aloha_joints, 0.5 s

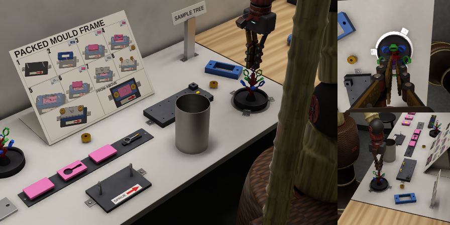R joints 22 23 28 88 0 41 54, 582 -227 954, 0 0 -100, -97 -23 0, 7. Torso joints 268. Camera -471 653 1739, 71 -38 -59, -48 -88 -1
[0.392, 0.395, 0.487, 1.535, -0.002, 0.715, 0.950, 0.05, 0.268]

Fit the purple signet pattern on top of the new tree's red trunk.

[0.393, 0.397, 0.484, 1.532, 0.001, 0.727, 0.948, 0.13, 0.268]
